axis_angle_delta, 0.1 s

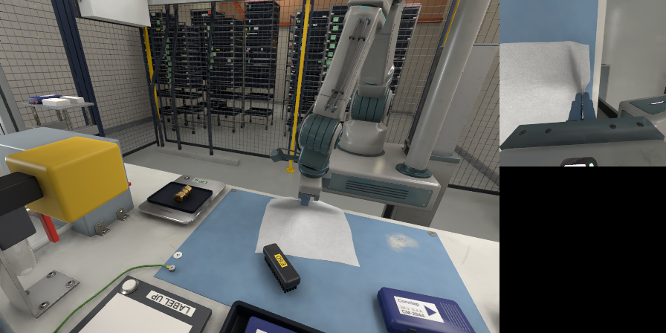R 203 339 37, 7 -34 -94, 12 -93 35, 2. Camera 167 887 379, 31 -85 -42, -94 -35 2

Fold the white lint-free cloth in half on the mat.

position: -0.3 1.4 0.2; rotation: -0.98 -0.19 0.00 9.6; gripper: 0.5
